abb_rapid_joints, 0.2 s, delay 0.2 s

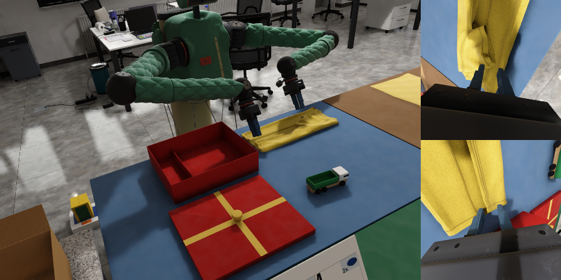R joints 102 49 -112 133 -127 80 13, 665 -182 49, 53 -12 -84, 82 -19 54, 29. L joints 77 52 -84 135 -131 81 -19, 648 128 54, 53 -12 -84, -82 18 -55, 29. Torso joints 567. Camera 1488 -993 761, -70 48 -53, 62 78 -10
T_ROB_R: MoveAbsJ [101.8,49.3,-112.3,132.5,-127.0,79.9,12.7], vmax, fine, tool0;
T_ROB_R: g_MoveTo 29.0;
T_ROB_L: MoveAbsJ [76.8,51.6,-84.1,134.6,-130.5,81.0,-18.6], vmax, fine, tool0;
T_ROB_L: g_MoveTo 28.9;
Set_torso [566.6];

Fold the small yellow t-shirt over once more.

T_ROB_R: MoveAbsJ [103.2,49.6,-110.8,133.2,-121.5,80.5,11.3], vmax, fine, tool0;
T_ROB_L: MoveAbsJ [79.3,51.9,-83.8,135.4,-125.0,82.6,-18.7], vmax, fine, tool0;
Set_torso [565.6];
